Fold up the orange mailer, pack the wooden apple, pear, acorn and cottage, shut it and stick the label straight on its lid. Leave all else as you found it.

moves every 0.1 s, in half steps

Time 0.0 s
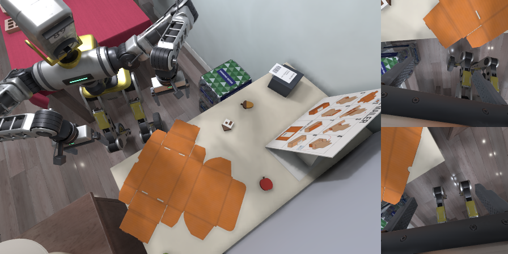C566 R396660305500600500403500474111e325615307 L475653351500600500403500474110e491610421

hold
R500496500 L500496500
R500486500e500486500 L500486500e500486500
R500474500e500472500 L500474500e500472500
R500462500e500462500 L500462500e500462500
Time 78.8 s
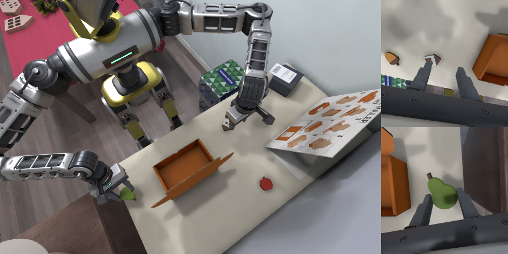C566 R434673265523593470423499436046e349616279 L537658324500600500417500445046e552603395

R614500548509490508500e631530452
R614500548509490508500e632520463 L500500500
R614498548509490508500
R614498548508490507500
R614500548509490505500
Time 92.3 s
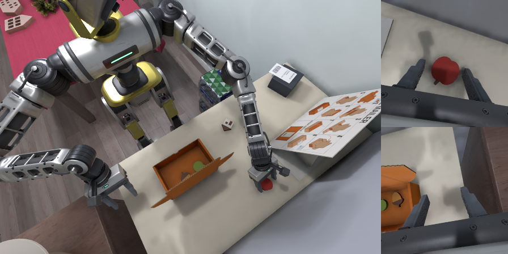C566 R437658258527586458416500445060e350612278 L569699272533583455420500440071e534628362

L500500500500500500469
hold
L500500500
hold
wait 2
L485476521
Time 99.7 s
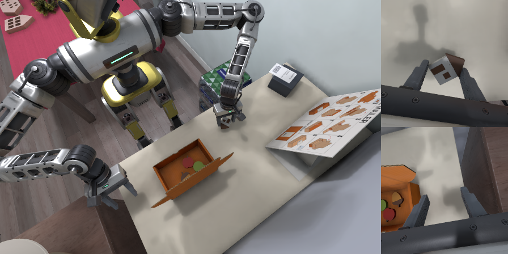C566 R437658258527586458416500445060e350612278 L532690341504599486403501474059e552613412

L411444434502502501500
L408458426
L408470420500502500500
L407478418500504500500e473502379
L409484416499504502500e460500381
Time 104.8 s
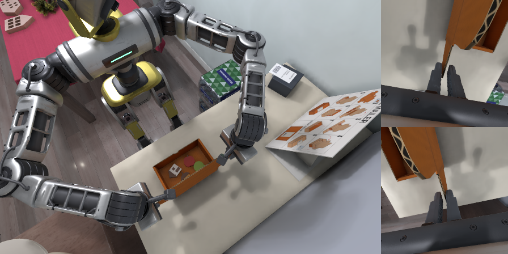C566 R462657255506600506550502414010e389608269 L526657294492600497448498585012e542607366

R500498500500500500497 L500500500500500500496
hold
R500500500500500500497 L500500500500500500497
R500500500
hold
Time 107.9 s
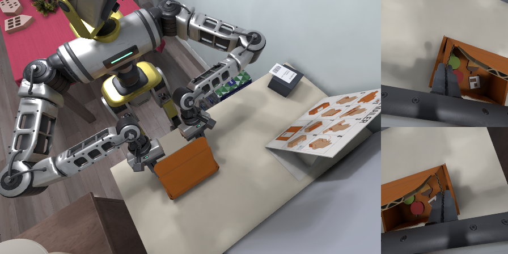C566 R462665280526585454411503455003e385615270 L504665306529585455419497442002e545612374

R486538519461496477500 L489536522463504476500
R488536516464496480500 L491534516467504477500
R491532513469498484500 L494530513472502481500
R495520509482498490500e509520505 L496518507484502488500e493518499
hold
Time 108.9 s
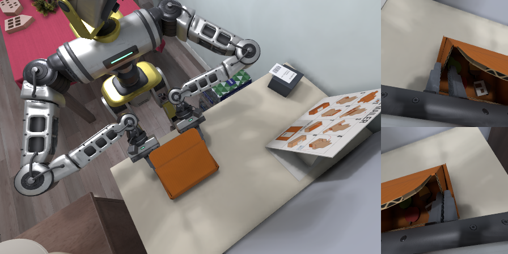C566 R459672284539566435413504452003e385625272 L502672310540566436417496445015e544622375

hold
L499498502
L491484516501502498500
L481470528503506497494
L472468523512520495500
L464474508524538494497
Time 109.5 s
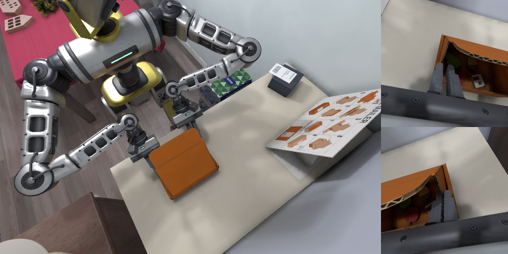C566 R459672284539566435413504452003e385625272 L498667314537567436413500451008e544619375

L457474500531550492500e508440491
L450472499535556490500
L445470500538560490500
L443468499539562491500
L443466499540564490500
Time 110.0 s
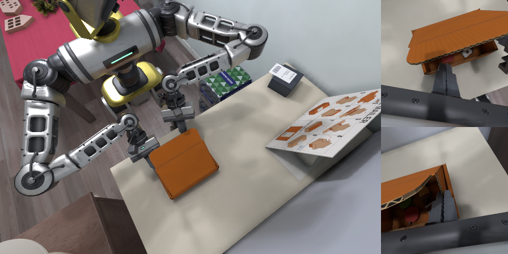C566 R459672284539566435413504452003e385625272 L486660314514583446401515497000e544604370

L442466500540564490500
L442466500540564490500
L449468501540564490500
L475468502539562491500
L504470501536558492500
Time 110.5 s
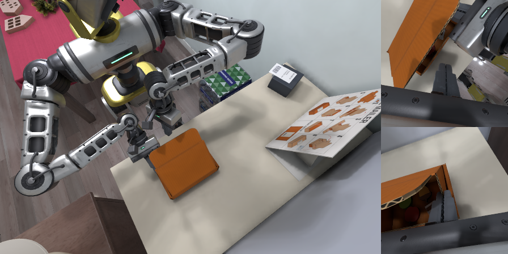C566 R459672284539566435413504452003e385625272 L472650314499598480423512563000e536592359

L536484502533554492500
L551500502529546494500
L538506501517528496500
L514504502
hold
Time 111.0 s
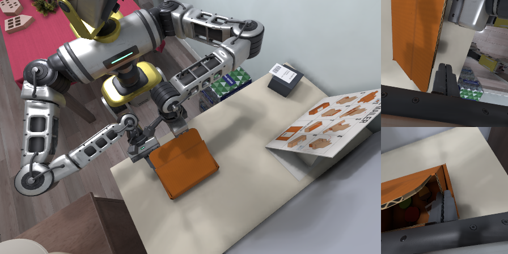C566 R459672284539566435413504452003e385625272 L480648314500600500448500585000e536593359

L500500500500500500500
hold
hold
L509506492
L519514484
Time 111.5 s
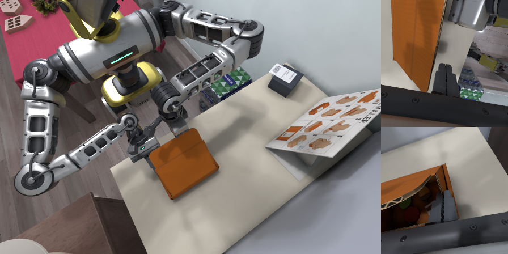C566 R459672284539566435413504452003e385625272 L481649314500600500448500586000e536593360

L515522486e503502503
L505524494e500502500
L501516498e498508496
hold
hold
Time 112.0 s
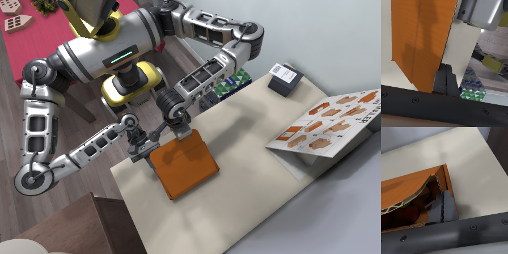C566 R459672284538566435412503452003e385624272 L483653312500600500448500586000e537594360

R499500502500498500513
hold
hold
hold
R502496501
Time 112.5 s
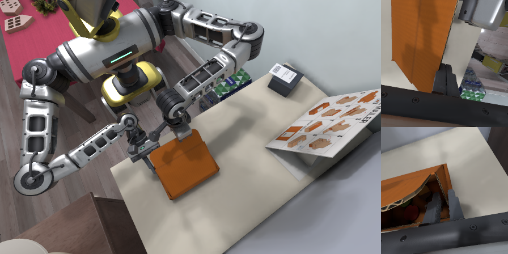C566 R459672284539566435413503451016e385624272 L482653312500600500448500586000e537594360

R494482516
R486470528499498502500
R489478522
hold
hold
hold
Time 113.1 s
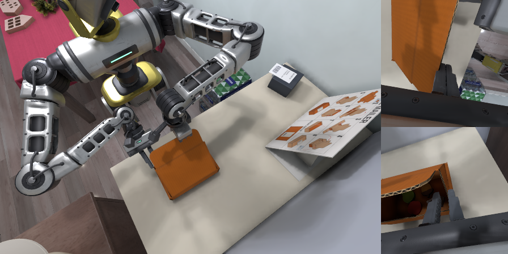C566 R457668288539565435413502450016e387624272 L482653312500600500448500586000e537594360

R473498474502482510494
R451490447504462520500
R460470424506450524497 L498502499
R492454411508444525500
R529460409509442526500
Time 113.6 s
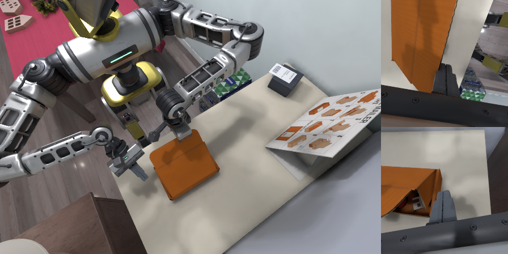C566 R450664276545573449431493428000e359608274 L482653312500600500448500585000e537595359

R554478412508440528500
R570514425508438528500e558468481 Le500502500
R575550441508436528500
R579574457506434529500
R583582477506436529500
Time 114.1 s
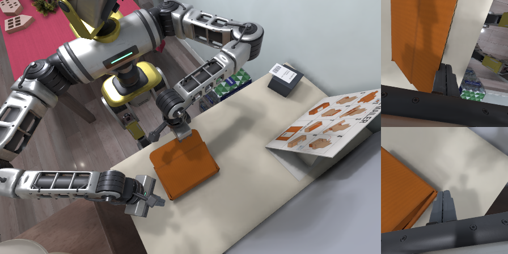C566 R469668254543589485489488401000e375602270 L482653312500600500448500585000e537595359

R588576508508438528500
R592566534506440526500
R592558556505444525500
R589552566505450525500
R573548568504466517500e614530548
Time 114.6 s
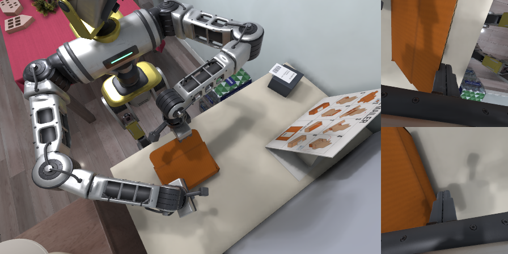C566 R491683261525597507538497408000e413613275 L482653312500600500448500586000e536595359

R554546563502482507500
R527530536
R510512513
R500502500
hold
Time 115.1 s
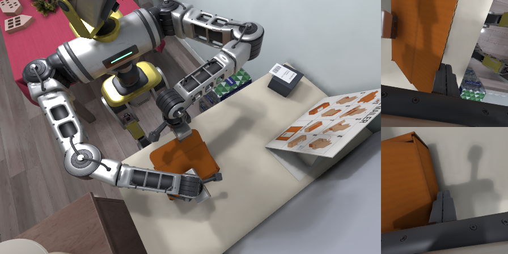C566 R500691272518598511549500413000e423616280 L482653312500600500448500585000e537594360

L500504500
R500502500 L499520504500502500500
R500504500 L498538509500506500500
R500508500 L499552510
R500512500 L500558506
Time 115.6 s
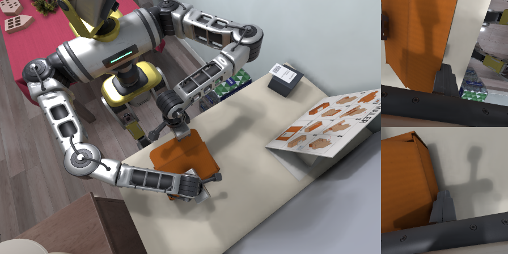C566 R500691272519598510549500413000e423616280 L481657314500600500451500587000e537598360

R499516502500500503500 L502560504
R499518504 L502558504
R499520504 L502558504
R499522502 L502556501e498526499
R500522500 L503556500e497524497
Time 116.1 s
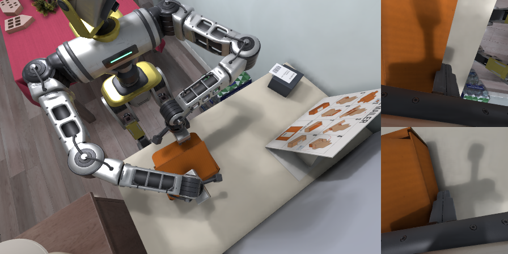C566 R500693271517598511549501413000e424618281 L480673316500600500451500587000e537605359

R499518502 L503552497e497524497
R500514503 L510534485e497518497
L518512470e494502492
R500508503e498502499 L519502463e494498492
R500510503 L515496461
